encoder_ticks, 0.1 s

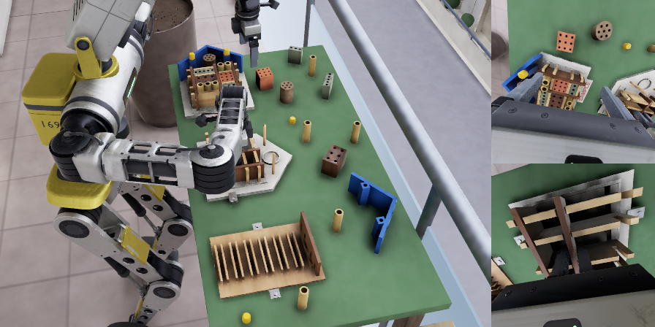R joints 94 11 -102 104 -88 78 -104, 353 26 54, 0 1 -100, -28 96 1, 17. L joints -18 117 19 117 -67 77 -126, 360 343 172, 0 0 -100, 35 -94 1, 110. Torso joints 390. Base. Camera 487 -951 1112, -7 67 -74, 100 9 -2
3121,2169,885,3227,1043,2930,862,17,1842,3383,2266,3377,1286,2929,613,110,390,0,0,2048

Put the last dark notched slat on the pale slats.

3128,2171,892,3229,1051,2937,861,17,1842,3383,2265,3377,1286,2929,613,110,391,0,0,2048
